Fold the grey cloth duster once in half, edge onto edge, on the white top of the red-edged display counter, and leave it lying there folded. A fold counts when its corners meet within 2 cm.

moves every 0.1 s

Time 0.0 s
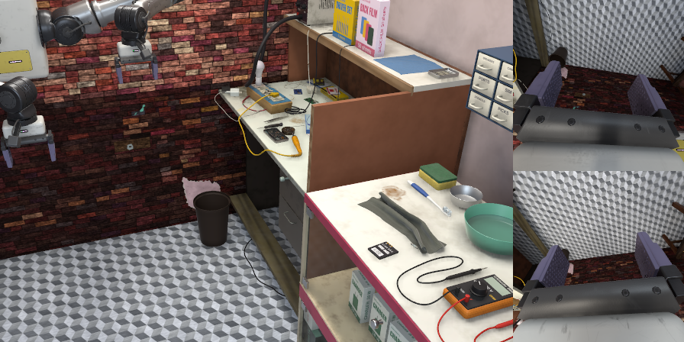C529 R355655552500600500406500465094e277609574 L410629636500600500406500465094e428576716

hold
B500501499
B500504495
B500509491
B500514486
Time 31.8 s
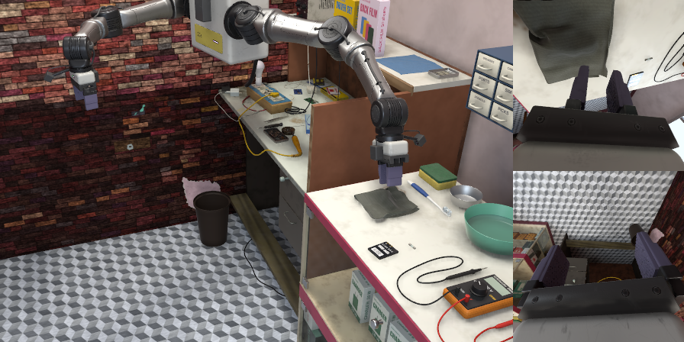C529 R362655652500600500443500582094e364609733 L587666545505595468525468409033e562596633

L484481519513512508540
L484481519513512508536
L484481519514511508540
L484481519514511509535
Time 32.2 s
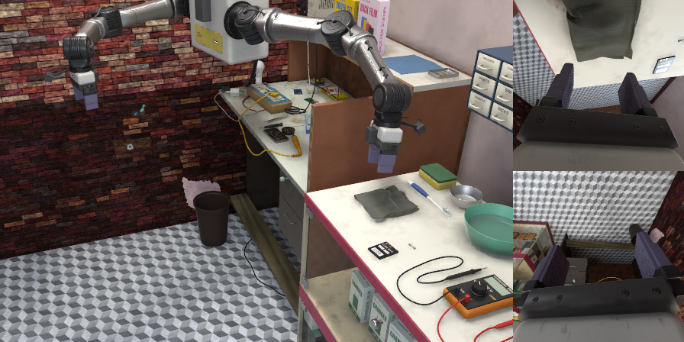C529 R362655652500600500443500582094e364609733 L581657553490599487512488401069e563593635

L486483517512510508500
L492491511507506505500
L497498504
hold
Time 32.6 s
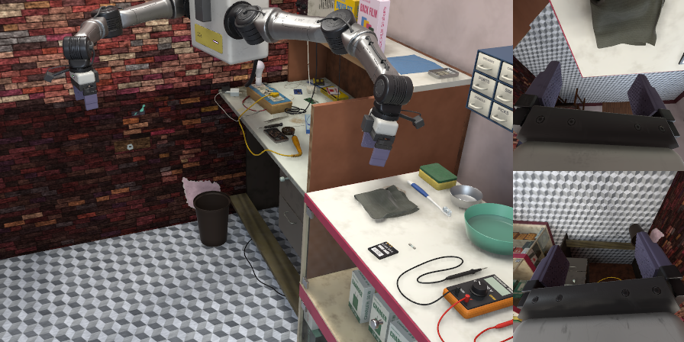C529 R362655652500600500443500582094e364609733 L577653557483598499503499400094e563592635

hold
hold
hold
hold
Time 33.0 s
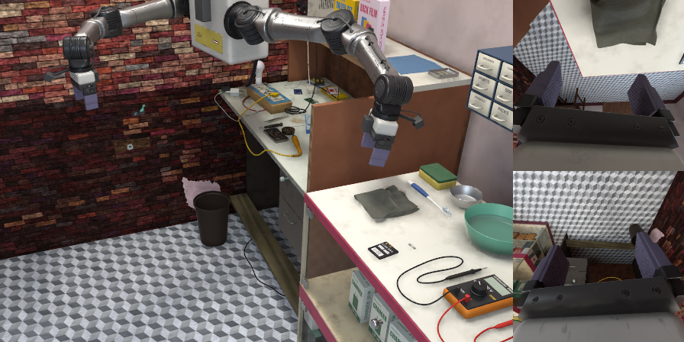C529 R362655652500600500443500582094e364609733 L577653557482598499503499400094e563592635

hold
hold
hold
hold
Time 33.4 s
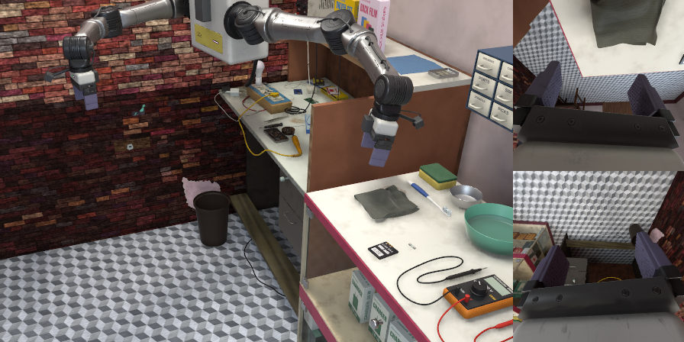C529 R362655652500600500443500582094e364609733 L577653557482598499503499400094e563592635

done
